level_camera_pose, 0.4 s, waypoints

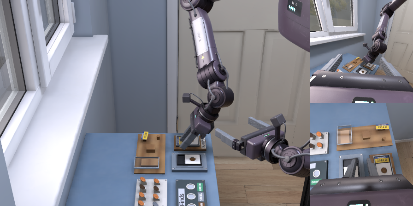R 83 888 1247, -54 84 3, 5 0 100, 30. L 209 685 1027, -56 7 83, 83 6 56, 110. Camera 948, -1 51 86, 100 2 0
R521722562446584503505500600030 L552671507444507583583506556110

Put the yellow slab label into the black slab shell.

R489723586431572508512500599061
